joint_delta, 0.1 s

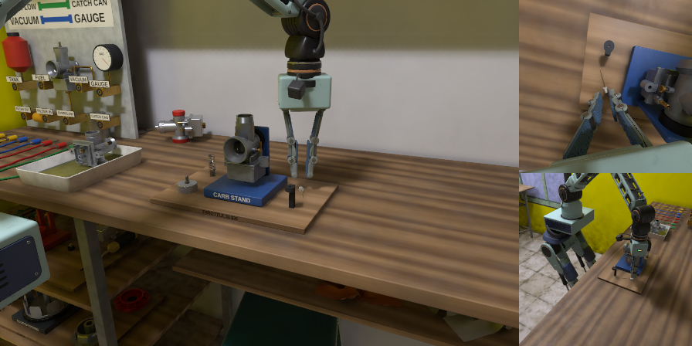R joints 18 45 -15 78 13 59 -61, 553 -273 64, 0 0 -100, -42 91 0, 17. Torso joints 344. Camera -167 -513 328, 85 40 -34, 42 -91 -2

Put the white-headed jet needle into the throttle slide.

R495502500494500504506500
